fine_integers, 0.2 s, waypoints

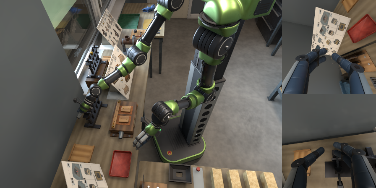R 787 -55 192, 58 -22 -78, -42 -91 -6, 23, tips 0 -20 145, 12 19 147, -12 19 147. L 469 360 338, 78 28 -55, -49 -26 -83, 12, tips 0 15 146, 12 -14 147, -12 -14 147. Base. Camera 514 754 1214, -14 -63 -77, -96 28 -6
78742,-5464,19196,28160,-6468,9973,2260,0,-2030,14537,1151,1934,14697,-1152,1946,14665,46936,35989,33760,-18982,12244,-7404,1213,0,1520,14581,1152,-1398,14699,-1151,-1410,14694,0,0,0

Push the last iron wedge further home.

78389,-5318,19167,28159,-6477,9959,2238,0,-2033,14578,1152,1942,14652,-1151,1862,14667,46917,36006,33770,-18983,12243,-7406,1222,0,1528,14578,1151,-1361,14661,-1151,-1441,14692,1,3,2
